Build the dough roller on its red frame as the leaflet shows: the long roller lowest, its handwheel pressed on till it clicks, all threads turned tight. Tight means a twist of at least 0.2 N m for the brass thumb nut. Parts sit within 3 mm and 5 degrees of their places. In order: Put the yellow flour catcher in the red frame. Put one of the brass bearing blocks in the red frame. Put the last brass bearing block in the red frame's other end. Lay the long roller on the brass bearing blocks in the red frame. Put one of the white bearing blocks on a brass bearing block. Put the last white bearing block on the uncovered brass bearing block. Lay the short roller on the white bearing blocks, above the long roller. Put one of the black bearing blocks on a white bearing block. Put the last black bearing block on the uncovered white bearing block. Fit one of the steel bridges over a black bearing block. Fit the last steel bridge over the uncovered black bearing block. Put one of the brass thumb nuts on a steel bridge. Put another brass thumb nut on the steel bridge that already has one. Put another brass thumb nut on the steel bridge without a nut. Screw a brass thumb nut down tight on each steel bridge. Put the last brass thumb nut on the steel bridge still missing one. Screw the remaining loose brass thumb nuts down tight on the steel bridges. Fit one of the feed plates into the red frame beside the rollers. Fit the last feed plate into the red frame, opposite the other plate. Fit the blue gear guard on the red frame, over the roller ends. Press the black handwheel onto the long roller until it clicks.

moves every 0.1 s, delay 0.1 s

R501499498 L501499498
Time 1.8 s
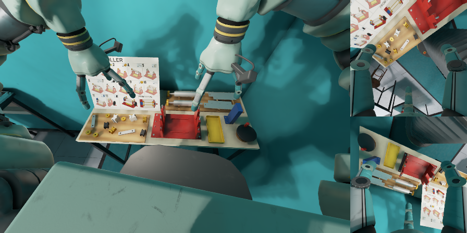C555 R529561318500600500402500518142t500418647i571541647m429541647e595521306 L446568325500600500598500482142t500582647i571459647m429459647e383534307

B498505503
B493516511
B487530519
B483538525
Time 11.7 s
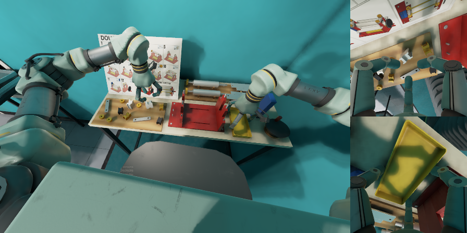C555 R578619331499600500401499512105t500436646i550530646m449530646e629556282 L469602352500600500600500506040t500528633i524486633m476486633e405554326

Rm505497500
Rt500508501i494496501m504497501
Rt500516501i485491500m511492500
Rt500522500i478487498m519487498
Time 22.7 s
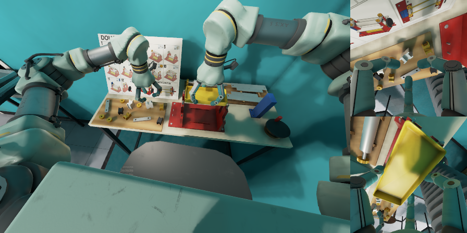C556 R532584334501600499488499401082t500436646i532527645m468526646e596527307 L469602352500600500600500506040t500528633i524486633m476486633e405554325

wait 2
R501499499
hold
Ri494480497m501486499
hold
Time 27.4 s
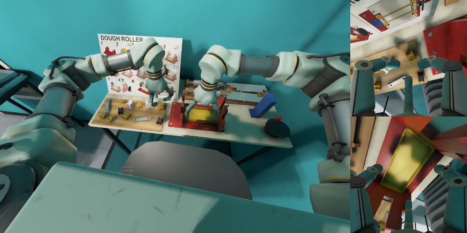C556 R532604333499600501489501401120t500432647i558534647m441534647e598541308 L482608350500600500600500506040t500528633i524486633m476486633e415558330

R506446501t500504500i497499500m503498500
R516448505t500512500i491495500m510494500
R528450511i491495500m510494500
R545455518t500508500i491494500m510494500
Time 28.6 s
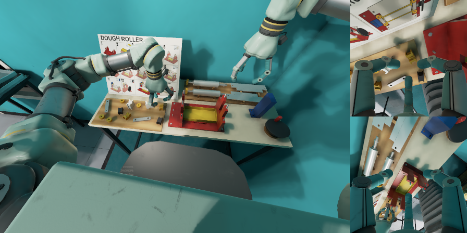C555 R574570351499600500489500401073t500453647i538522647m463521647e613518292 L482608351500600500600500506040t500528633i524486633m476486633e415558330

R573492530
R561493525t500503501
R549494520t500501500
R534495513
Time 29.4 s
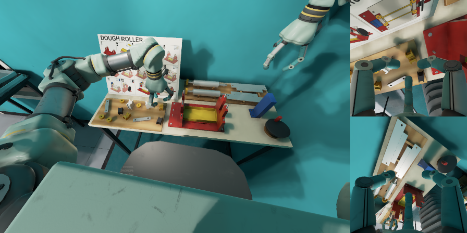C556 R606567365499600500488500401066t500459647i535521647m465520647e610517295 L482608350500600500600500506040t500528633i524486633m476486633e415558330

hold
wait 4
R499499498
hold
hold
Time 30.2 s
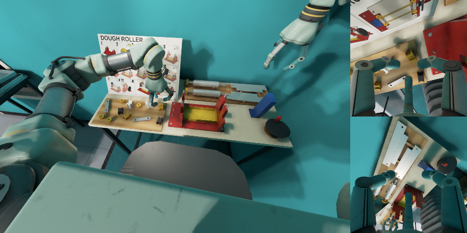C556 R607567365500600500488500401066t500459646i535521647m465520647e610517295 L482608350500600500600500506040t500528633i524486633m476486633e415558330

R499499498 L500509498500501500500
L499520497500502500500
L499529496
L499531497
L499526498
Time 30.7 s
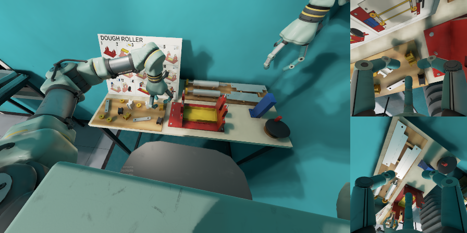C555 R607567365500600500488500401066t500459646i535521647m465520647e610517295 L482613350500600500600500505040t500528633i524486633m476486633e415561330

L500520499e501517497
L500511499
hold
hold
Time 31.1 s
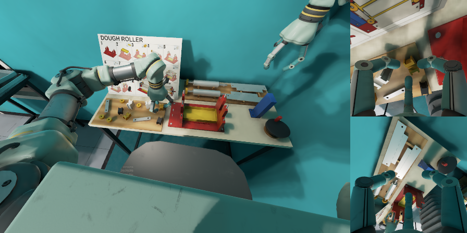C556 R607567365500600500488500401066t500459646i535521647m465520647e610517295 L482620350500600500600500504040t500528633i524486633m476486633e415566329

Lt500495500i496502500m504502500
Lt500494500
Lt500495500i496503500m504503500
Lt500497500i496503500m504503500
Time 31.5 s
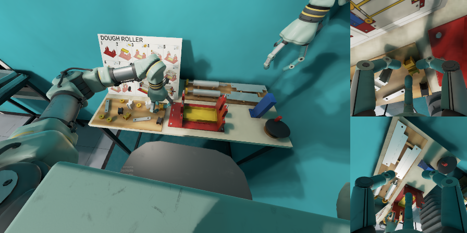C556 R607567365500600500488500401066t500459646i535521647m465520647e610517295 L482621350500600500600500504033t500524633i521488633m479488633e415566328

Lt500502500i496503500m504503500
Li495502500m505502500
Lt500499499i498501499m502501499
Lt500495498i496502497m504502497
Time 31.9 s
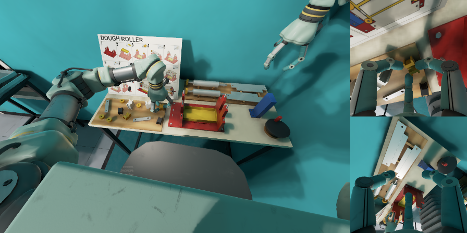C556 R607567365500600500488500401066t500459646i535521647m465520647e610517295 L482621350500600500600500504026t500524633i517490633m483490633e415566328

Lt500493498i495503496m505503496
Lt500495499i497502498m504503498
Lt500495498i497503498
Li497504498m503504498
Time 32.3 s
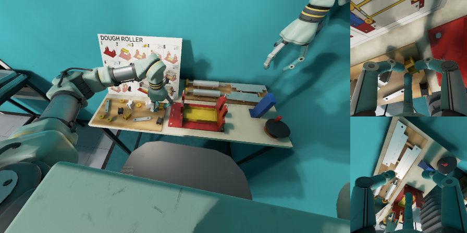C555 R607567365500600500488500401066t500459646i535521647m465520647e610517295 L482621350500600500600500504021t500522633i514490631m487490631e415566328

Lt500494497i496504497m504504497
hold
hold
L500489499
L502476499
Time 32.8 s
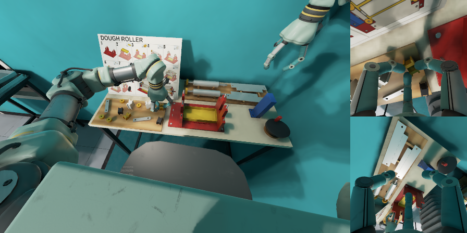C555 R607567365500600500488500401066t500459646i535521647m465520647e610517295 L482620350500600500600500504018t500522633i511491630m489491630e415566329

L508460498500501500500
L517447496500502500500
L526436493500503499500
L534428492500504499500e533457515
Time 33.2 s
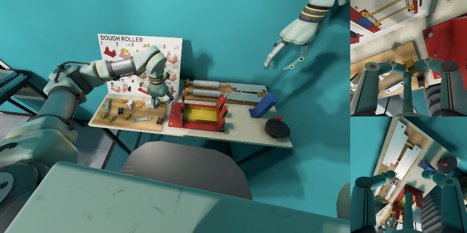C556 R607567365500600500488500401066t500459646i535521647m465520647e610517294 L484612349500600500600500504017t500522633i511491629m490491630e417560330

Re496502504 L541426490500504499500e540456514
L548430489500505499500
L559443486500505499500
L569459485501505498500
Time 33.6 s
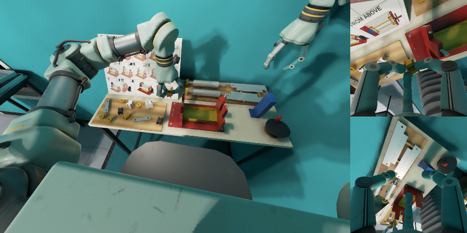C556 R607567365500600500488500401066t500459646i535521647m465520647e610517295 L496590347501600500600499499017t500522633i510491629m490491630e428547335

L577479483500505498500
L581494482501505498500e578498502
L583504482500504498500
L583509482501504498500
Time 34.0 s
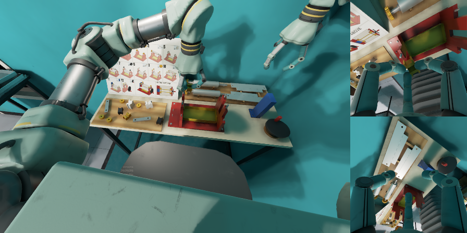C556 R607567365500600500488500401066t500459646i535521647m465520647e610517295 L518580343502600500600498494017t500522633i510491629m490491630e449539337

L579509482501504498500
L572509483501504498500
L558510486
L543512490501502499500e544511486
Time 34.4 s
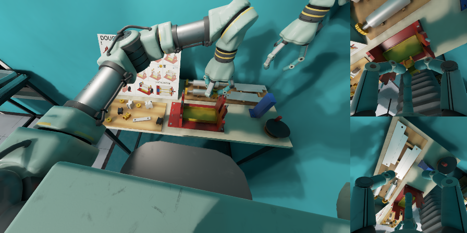C556 R607567365500600500488500401066t500459646i535521647m465520647e609517294 L543583337504600500599496489017t500522633i510491629m490491630e473540334

L525512494e525512491
L512511497500501499500
L503507499
hold
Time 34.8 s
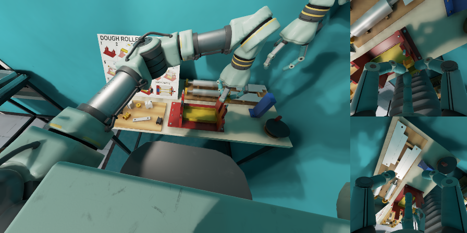C555 R606567365500600500488500401066t500459646i535521647m465520647e609517295 L555587335504600501599496488017t500522633i510491629m490491630e483543331

hold
hold
hold
hold
hold
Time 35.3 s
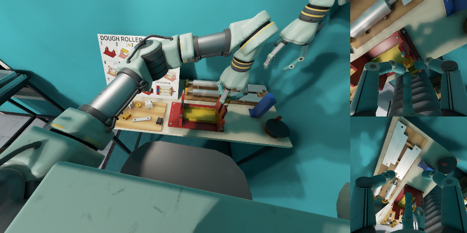C556 R606567365500600500488500401066t500459646i535521647m465520647e609517295 L555589335505600500599495487017t500522633i510491629m490491630e483544331

hold
hold
L497498498
hold
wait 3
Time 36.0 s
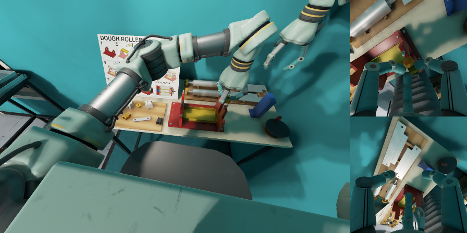C556 R606567365500600500488500401066t500459646i535521647m465520647e609517295 L555589335505600500599495487017t500522633i510491629m490491630e483544331

L499499499500500499500
L498501499500501498500
L498502499500501496500
L497503499500501495500
L497503499
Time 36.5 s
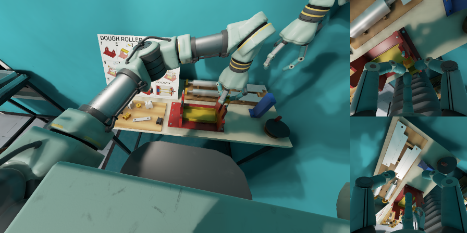C556 R606567365500600500488500401066t500459646i535521647m465520647e609517295 L555589335507600500599493486017t500522633i510491629m490491630e482545331

L497504499500501497500
L498505498
L499507498
L499507499
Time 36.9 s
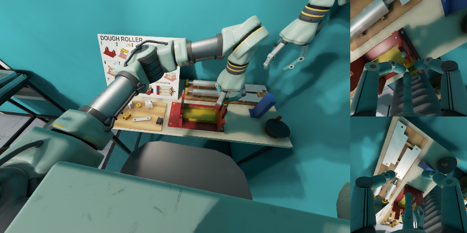C556 R606567365500600500488500401066t500459646i535521647m465520647e609517295 L554591335510599500598490485017t500522633i510491629m490491630e480548332

L499507499
L498506499
L498507499
L498507499
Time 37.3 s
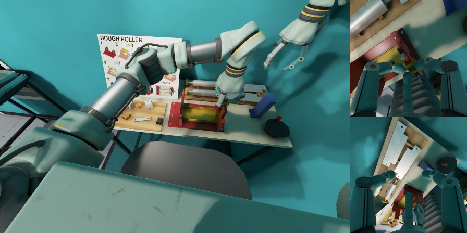C556 R606567365500600500488500401066t500459646i535521647m465520647e609517295 L554594335510599500598490486017t500522633i510491629m490491630e480550332

L498507499
L498507499
L498506499
L498506499
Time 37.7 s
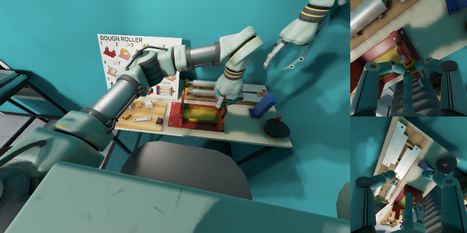C556 R606567365500600500488500401066t500459646i535521647m465520647e609517295 L554596335510599500598490486017t500522633i510491629m490491630e479552332

L499506499
L499507499
L499507499
L499507499
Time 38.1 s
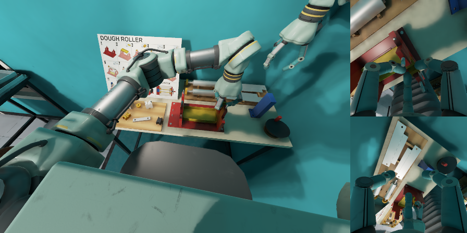C556 R606567365500600500488500401066t500459646i535521647m465520647e609517295 L554599335510599500598490486017t500522633i510491629m490491630e479553332

L499506499
L499506499
L499506499
L499507499
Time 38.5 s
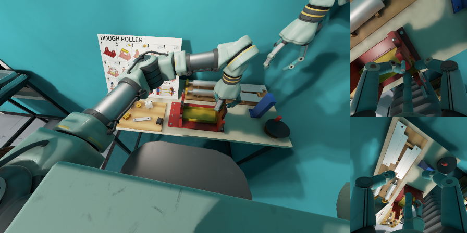C556 R606567365500600500488500401066t500459646i535521647m465520647e609517295 L555601335510599500598490486017t500522633i510491629m490491630e479555332

L499507499
L499507499
L499506499
L499506498
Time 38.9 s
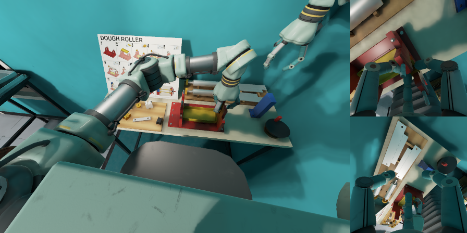C556 R607567365500600500488500401066t500459646i535521647m465520647e609517295 L555604335510599500598490486017t500522633i510491629m490491630e479557332

L499506498
L499507498
L499507499e502510498
L499507499
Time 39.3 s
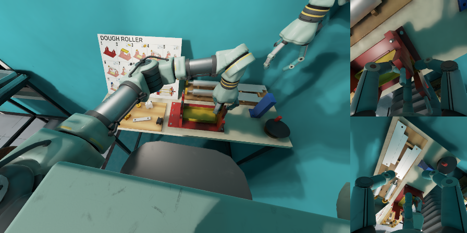C556 R607567365500600500488500401066t500459646i535521647m465520647e609517294 L555606335510599500598490486017t500522633i510491629m490491630e479558332

L499506498
L499506498
L499506498
L499505499
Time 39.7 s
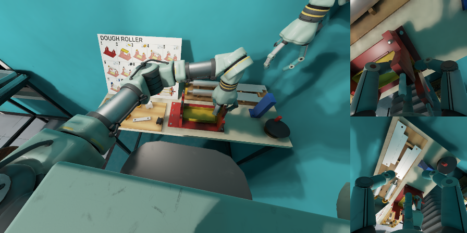C556 R607567365500600500488500401066t500459646i535521647m465520647e609517294 L555608335510599500598490486017t500522633i510491629m490491630e479561331

hold
hold
hold
hold
hold
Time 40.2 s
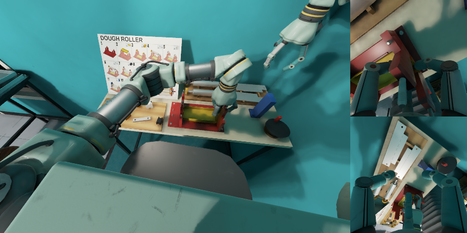C556 R607567365500600500488500401066t500459646i535521647m465520647e609517295 L555610335510599500598490486017t500522633i510491629m490491630e479562331

Lt500497498i500502499m500502499
Lt500500501i499500500m501500500
Lt500502500i501499500m499499500
Lt500503500i503499500m497498500
Lt500505499i504498500m496498500
L498499499t500506499i509496501m491496501
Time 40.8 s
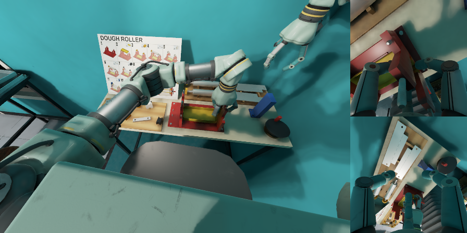C556 R607567365500600500488500401066t500459646i535521647m465520647e609517295 L555610335510599500598490485020t500524633i511490629m489490629e479562331

Lt500503500i509497502m491497502
L498497499t500500501i508498502m492498502
L499487499t500499500i505499502m495499502
L499475499
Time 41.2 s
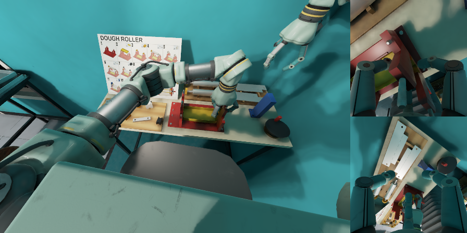C556 R606567365500600500488500401066t500459646i535521647m465520647e609517295 L554610335510599500598490485035t500528633i520487631m480487631e479562331

L499461499t500499499
L498453499t500501500i502499501m498500501
L494449499t500501500
L487449499m499500500
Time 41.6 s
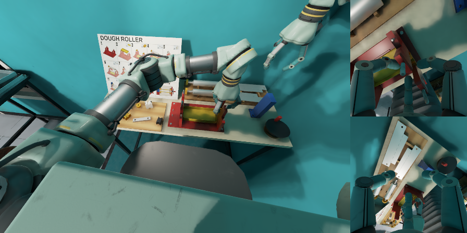C556 R606567365500600500488500401066t500459646i535521647m465520647e609517295 L554601335510599500598490485038t500528632i523486632m477486632e479555332

L472453499500502501500e479471507
L455458500500505501500e464475510
L437466500500507502500e449482512
L424474501501509502500t500499500
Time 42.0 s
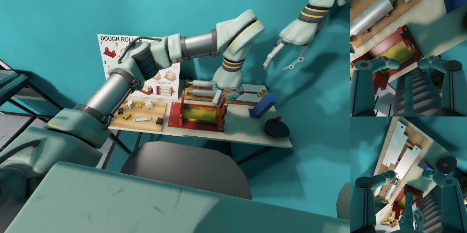C555 R606568365500600500488500401066t500459646i535521647m465520647e609518295 L548587335510600500598490484040t500528632i524486633m476486633e474546334

L417485500500509503500
L414493500501509502500
L413504500500509503500
L414511500500509503500e420510495
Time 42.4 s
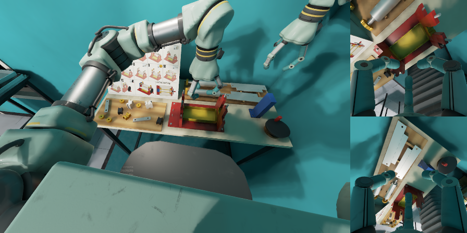C556 R607567365500600500488500401066t500459646i535521647m465520647e609517295 L525580335508600500596492475040t500528632i524486633m476486633e453541337

L414517500500509503500
L415519500500509503500
L415520501500509503500
L415521500500509503500
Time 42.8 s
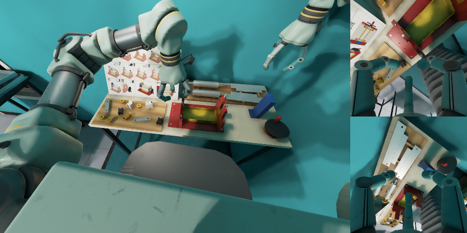C556 R607568365500600500488500401066t500459646i535521647m465520647e610518294 L498585336506600500594495465040t500528632i524486633m476486633e427545335

L415520500500509503500
L415520500500509502500e425509458
L416520500500509502500
L417520500500509502500
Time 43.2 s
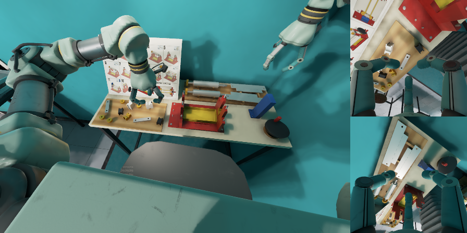C555 R607568365500600500488500401066t500459646i535521647m465520647e610518295 L472592337503600500590497456040t500528632i524486633m476486633e402547324

L421521500500509503500
L429523500500508503500
L449528499500506502500
L469531499
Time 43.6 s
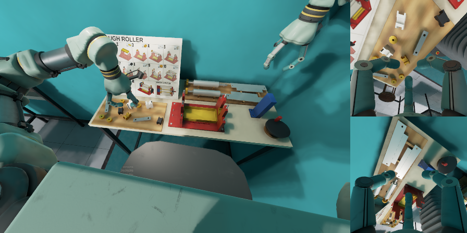C555 R607567365500600500488500401066t500459646i535521647m465520647e610517295 L447598337501600500585499448040t500528632i524486633m476486633e383548308

L486527499
L495520499
hold
L501504499
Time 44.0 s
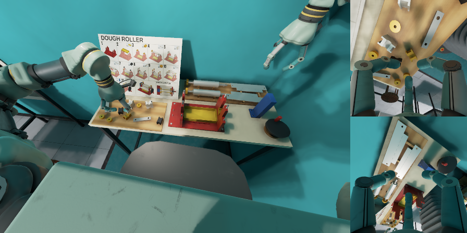C555 R607567366500600500488500401066t500459646i535521647m465520647e610518295 L439607337500600500584500445040t500528632i524486633m476486633e378551302

hold
hold
R500499498
hold
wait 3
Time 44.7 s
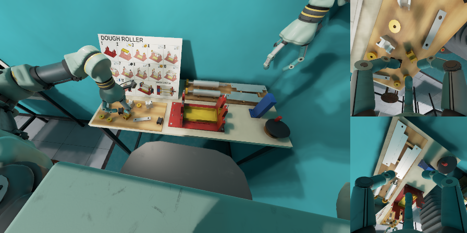C555 R607567365500600500488500401066t500459646i535521647m465520647e610517295 L439608337500600500584500445040t500528632i524486633m476486633e378552302

L502499499
hold
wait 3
L501508497500501500500
L501519497
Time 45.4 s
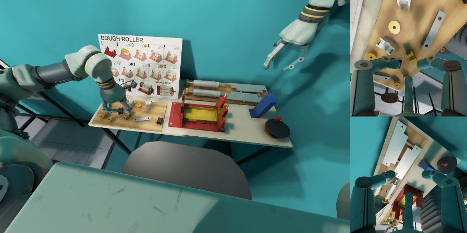C555 R607567365500600500488500401066t500459646i535521647m465520647e610518295 L439608337500600500584500445040t500528632i524486633m476486633e378552303

L501528496
L500531498501501500500
L500526498
L500519499
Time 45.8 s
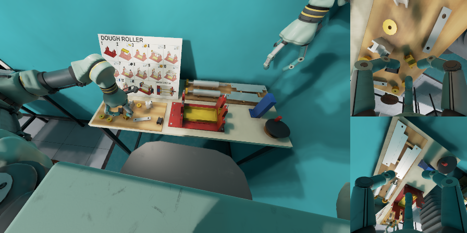C555 R607567365500600500488500401066t500459646i535521647m465520647e610518295 L440615337500600500583500445040t500528632i524486633m476486633e378555302

L499518497t500495500i498502501m504502500
Li499502502
Lt500496500i497502501m504502500
Lt500497500i496502500m504502500
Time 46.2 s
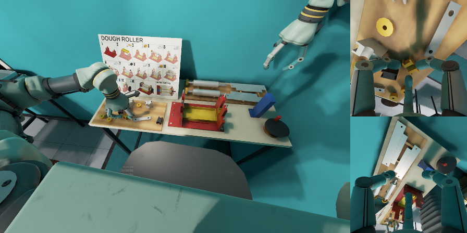C555 R607568366500600500488500401066t500459646i535521647m465520647e609518296 L439621337500600502583501444034t500524632i522487632m478488633e378558302

Lt500502500i496502500m504502500
Li496502500m504502500
Li501500500m504503500
Lm504503500
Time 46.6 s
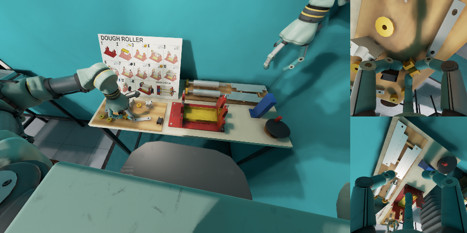C555 R607567365500600500488500401066t500459646i535521647m465520647e610517295 L439621337500600501583500444028t500524632i518489632m483490633e378557302

Lm504503500
Lm505503500
Lt500499500m501500500
Lt500496499i497502499m502501498
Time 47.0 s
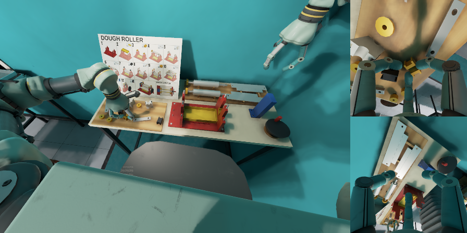C555 R607567365500600500488500401066t500459646i535521647m465520647e610518295 L440621337500600500583500444026t500525632i520488632m487493633e378557302

Lt500494498i494504497m504503496
Lt500494497i492504496m506504495
Li495503497m505505495
Lt500493497i494503497m506506496
